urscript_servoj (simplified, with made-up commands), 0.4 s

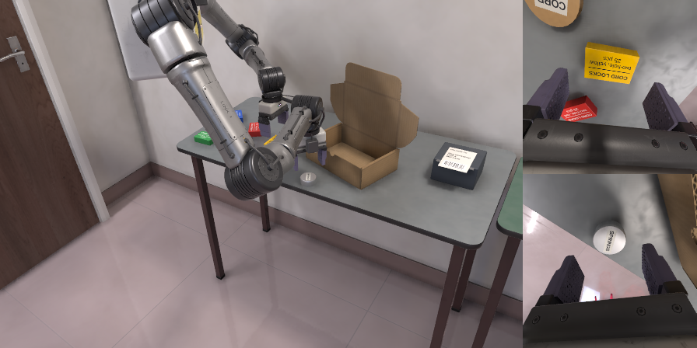R joints 24 28 -61 110 35 -96 -37, 355 -107 77, 0 0 -100, 98 18 -1, 74. L joints 31 40 -81 123 37 -88 39, 279 137 79, 0 0 -100, -65 -76 0, 94. Torso joints 431. Camera 197 -1150 753, 1 83 -56, 99 -7 -9
right: servoj([0.4140, 0.4965, -1.0632, 1.9228, 0.6041, -1.6807, -0.6503])
right: rq_move(55)
left: servoj([0.5365, 0.6994, -1.4060, 2.1383, 0.6374, -1.5366, 0.6735])
left: rq_move(0)
set_torso([0.431])

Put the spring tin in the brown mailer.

right: servoj([0.3990, 0.4928, -1.0701, 1.8843, 0.5914, -1.6342, -0.6655])
right: rq_move(99)
left: servoj([0.5364, 0.6990, -1.4059, 2.1386, 0.6374, -1.5382, 0.6759])
